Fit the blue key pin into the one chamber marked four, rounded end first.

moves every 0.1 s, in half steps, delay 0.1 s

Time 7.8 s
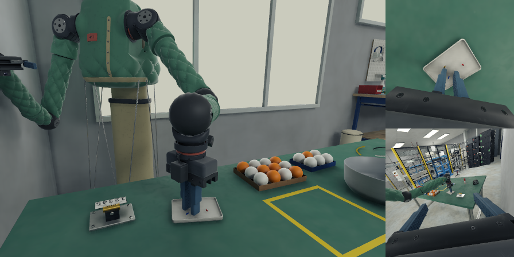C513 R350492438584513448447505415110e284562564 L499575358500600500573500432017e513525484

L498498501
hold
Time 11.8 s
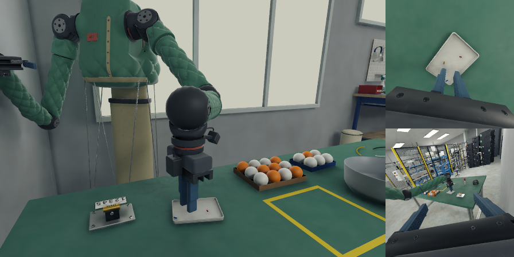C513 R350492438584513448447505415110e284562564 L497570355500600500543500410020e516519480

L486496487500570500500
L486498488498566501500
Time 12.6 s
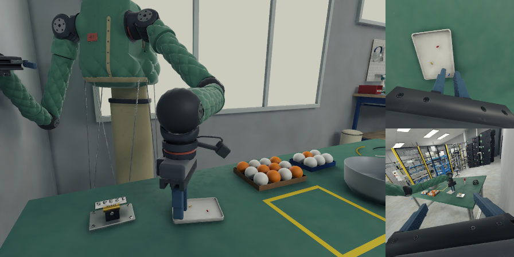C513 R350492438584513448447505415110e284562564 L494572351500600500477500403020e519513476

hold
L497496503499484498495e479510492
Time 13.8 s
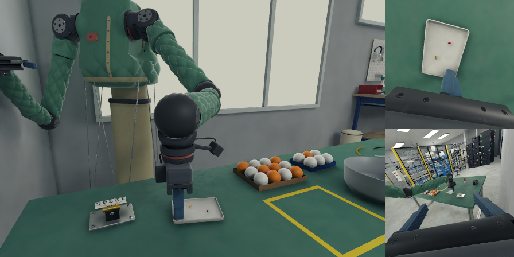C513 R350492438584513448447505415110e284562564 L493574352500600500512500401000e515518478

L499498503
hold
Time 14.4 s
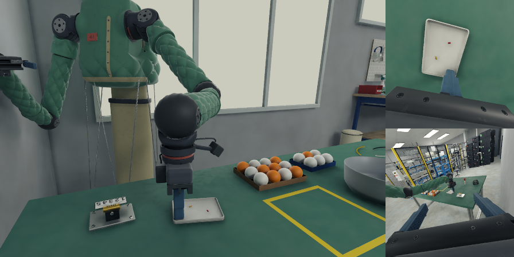C513 R350492438584513448447505415110e284562564 L493574352500600500512500401000e515518478

L501498506
L502498510
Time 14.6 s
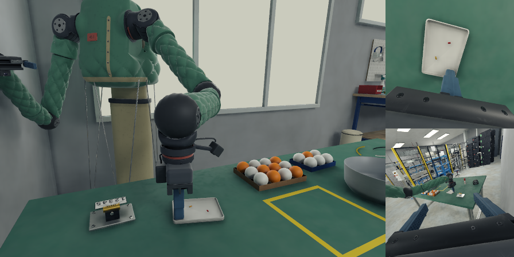C513 R350492438584513448447505415110e284562564 L493574353500600500512500401000e515518478

L504498514
L503498516
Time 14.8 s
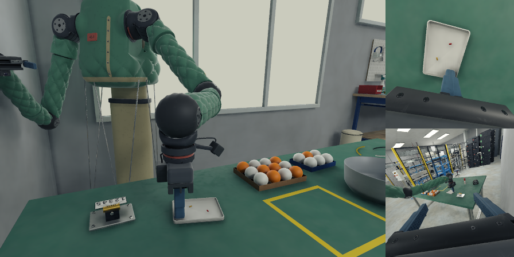C513 R350492438584513448447505415110e284562564 L494574354500600500512500401000e516518479

L502498514
L502498510
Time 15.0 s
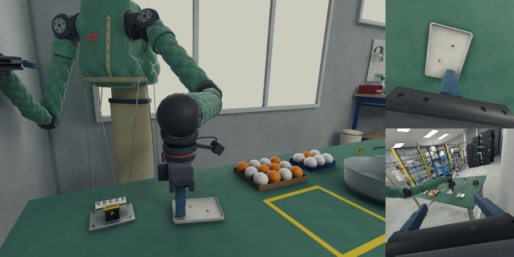C513 R350492438584513448447505415110e284562564 L494574355500600500512500401000e517518480

L501498506
L501496506
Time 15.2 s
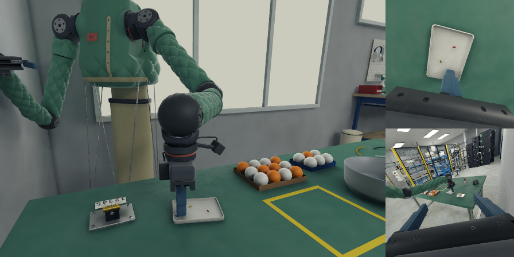C513 R350492438584513448447505415110e284562564 L494574356500600500512500401000e517518480

L498492505
L496490502
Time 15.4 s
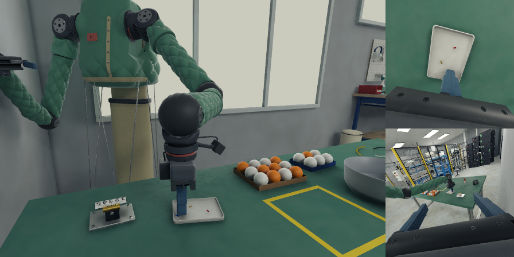C513 R350492438584513448447505415110e284562564 L494574356500600500512500401000e518518481

L495490493
L492492486
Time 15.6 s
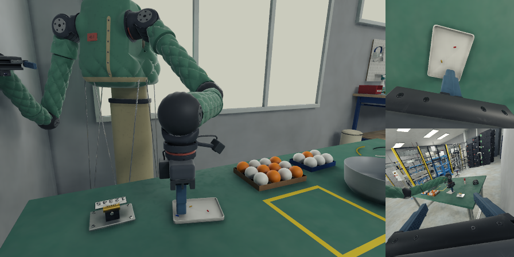C513 R350492438584513448447505415110e284562564 L494573355500600500512500401000e517518480

L493496488
L496500495
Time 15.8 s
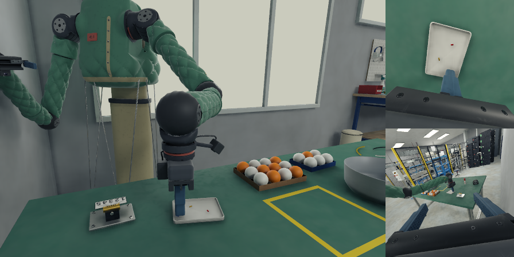C513 R350492438584513448447505415110e284562564 L493573353500600500512500401000e516517478

L498502501
L499500503
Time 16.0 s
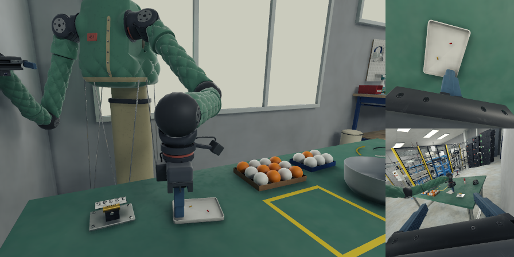C513 R350492438584513448447505415110e284562564 L493574353500600500512500401000e516517478

L499498503
L499498503
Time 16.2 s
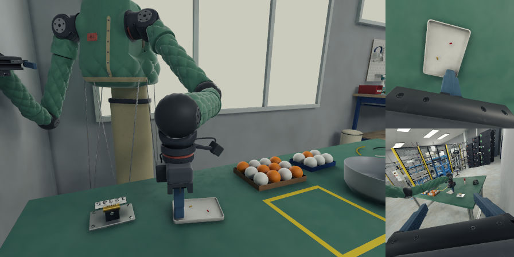C513 R350492438584513448447505415110e284562564 L493574353500600500512500401000e516517478

hold
hold
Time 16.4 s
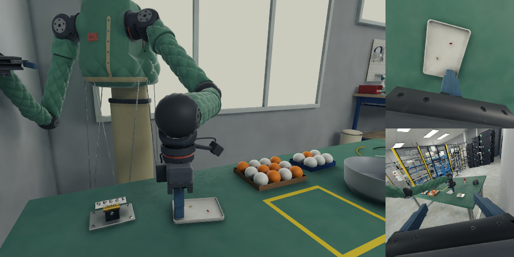C513 R350492438584513448447505415110e284562564 L493574353500600500512500401000e516517478

hold
hold
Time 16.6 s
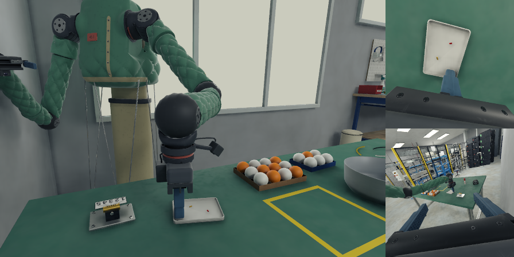C513 R350492438584513448447505415110e284562564 L493574353500600500512500401000e516517478

hold
L501498506
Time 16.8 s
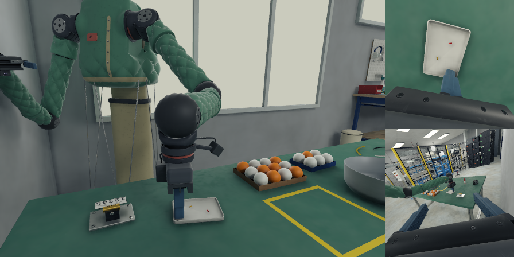C513 R350492438584513448447505415110e284562564 L493574353500600500512500401000e516517478

L502498510
L502498514
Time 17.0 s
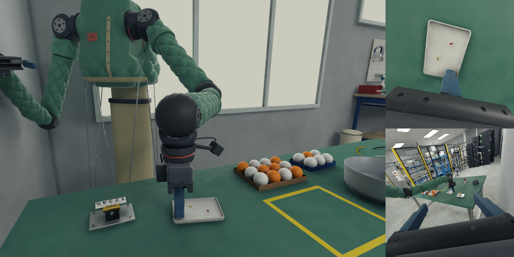C513 R350492438584513448447505415110e284562564 L493574354500600500512500401000e516518479

L503498516
L503498516
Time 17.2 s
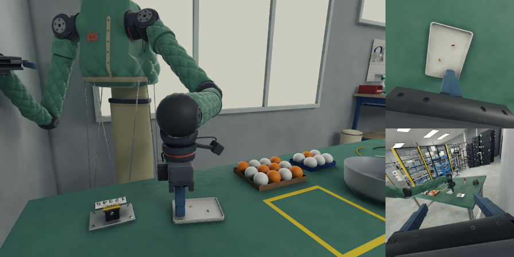C513 R350492438584513448447505415110e284562564 L494574356500600500512500401000e517518480

L504498515
L503498512
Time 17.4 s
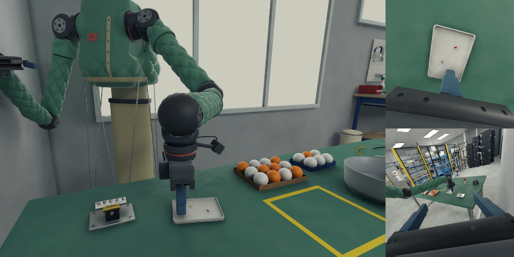C513 R350492438584513448447505415110e284562564 L494574357500600500512500401000e518518482

hold
L500492504
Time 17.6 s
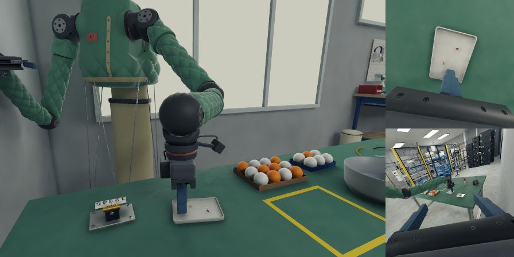C513 R350492438584513448447505415110e284562564 L494574357500600500512500401000e519518482

L500488504
L499490503500500500500
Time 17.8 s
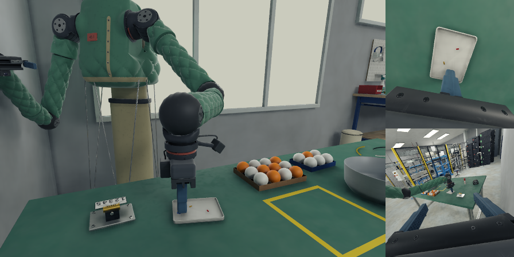C513 R350492438584513448447505415110e284562564 L495573357500600500512500401000e519518482

hold
L499494503
hold
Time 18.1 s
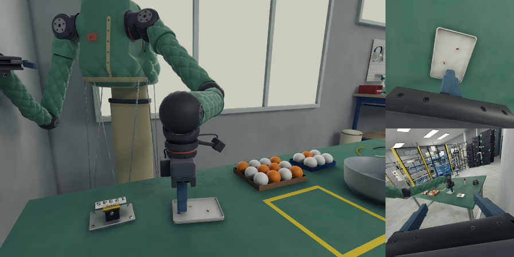C513 R350492438584513448447505415110e284562564 L495573357500600500512500401000e519518482

L499496503500502500519
L498496501500506500500
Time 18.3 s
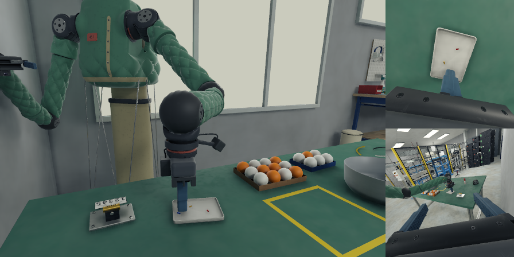C513 R350492438584513448447505415110e284562564 L495573357500600500512500401000e519518482

L500494500500514500500e488500488
L502494499500524500500
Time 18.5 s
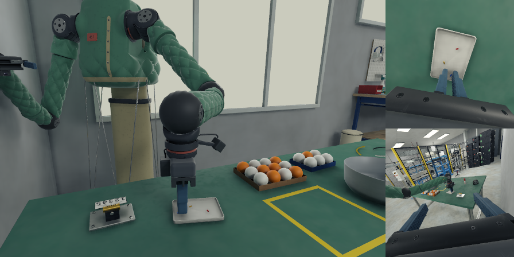C513 R350492438584513448447505415110e284562564 L495573357500600500508500400019e519518482

L499496498500528500500
L499494498500530500500
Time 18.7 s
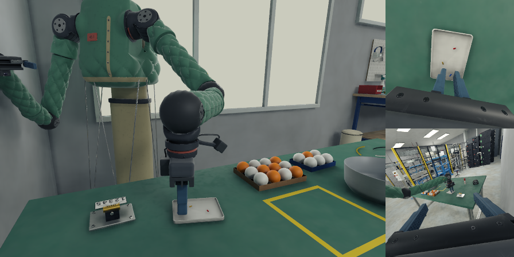C513 R350492438584513448447505415110e284562564 L495573357500600500495500400019e520517481

L499494498500532500500
L499494498498530501500
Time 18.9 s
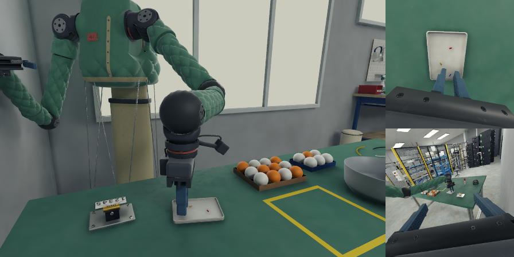C513 R350492438584513448447505415110e284562564 L495573356500600500486500401019e520515480

L499494498498526501500
L500494500500518500500
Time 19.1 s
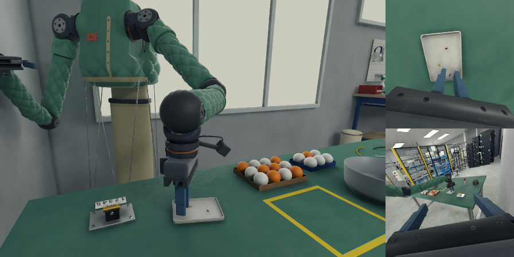C513 R350492438584513448447505415110e284562564 L495573356500600500473500404019e521514480

L500494500500512500500
hold
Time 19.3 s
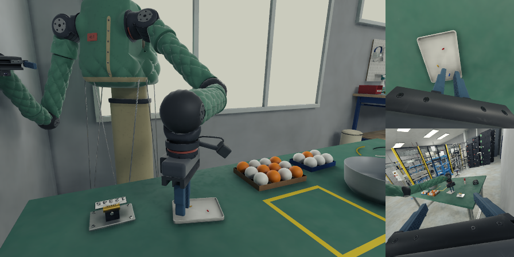C513 R350492438584513448447505415110e284562564 L495573356500600500469500405019e521514480

L499496503499502498500
hold
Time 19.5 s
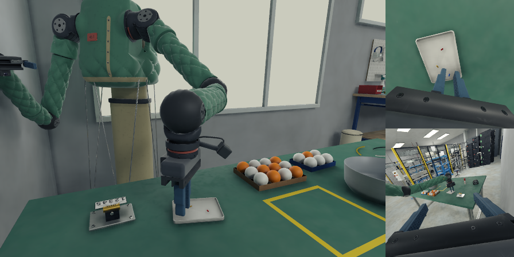C513 R350492438584513448447505415110e284562564 L495573356500600500468500405019e522513480

L499496503500500500500
L499496503500500500496
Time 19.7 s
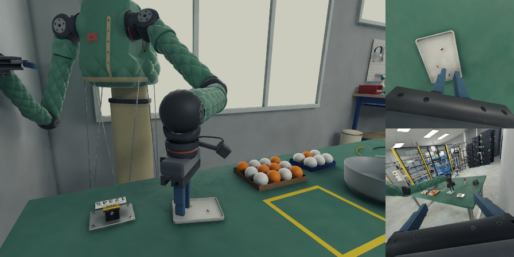C513 R350492438584513448447505415110e284562564 L495573356500600500468500405019e522513480

L498500501
L498504501
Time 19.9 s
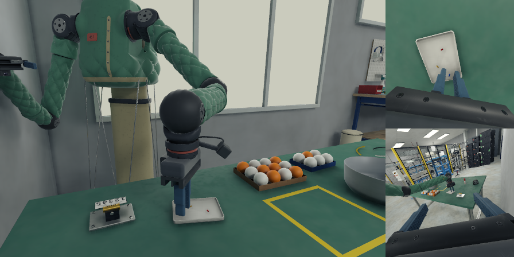C513 R350492438584513448447505415110e284562564 L495573355500600500468500405015e521513480

L499504503
L499502503
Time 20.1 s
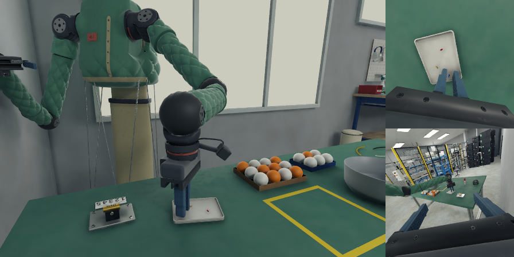C513 R350492438584513448447505415110e284562564 L495574355500600500468500405015e521514480

L499502503
L499500503
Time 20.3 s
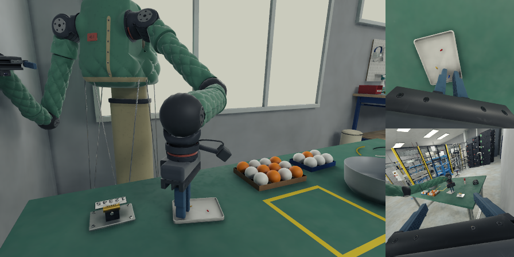C513 R350492438584513448447505415110e284562564 L495575355500600500468500405015e521514480

hold
hold
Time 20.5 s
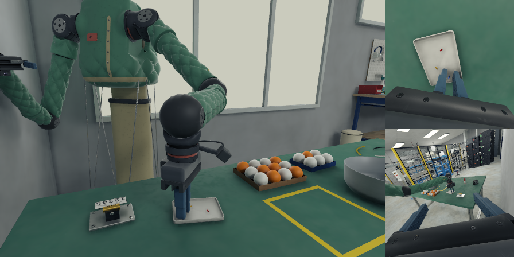C513 R350492438584513448447505415110e284562564 L495575355500600500468500405015e521514480

L499496503500500500495
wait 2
L498496501500500500497
